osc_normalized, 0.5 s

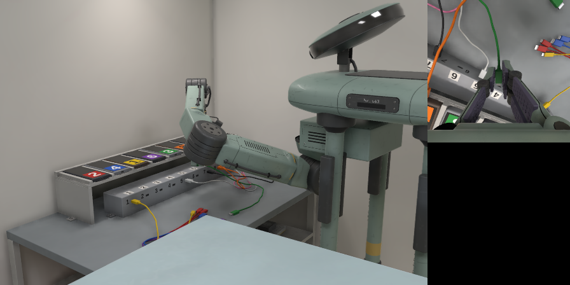R 647 71 135, 0 0 -100, -59 81 0, 12. Base. Camera -461 1153 570, 67 -70 -23, -73 -69 -2

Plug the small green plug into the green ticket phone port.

[0.288, -0.054, 0.099, 0.002, -0.006, -0.559, 1.00, 0.000, 0.000, 0.000]
